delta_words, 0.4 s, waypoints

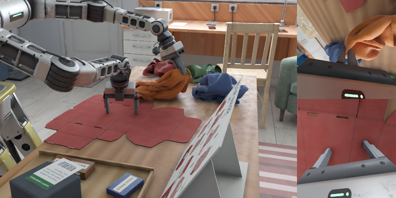R -101 517 1236, 1 97 26, 100 0 -6, 100. L 145 402 1384, 48 86 -15, -50 41 76, 8. Base. Camera 534, 0 35 93, 100 -1 0

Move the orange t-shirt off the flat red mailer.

R down 6 open 1 L right 10 down 45 near 21 tipnear 1 tipright 5 close 2
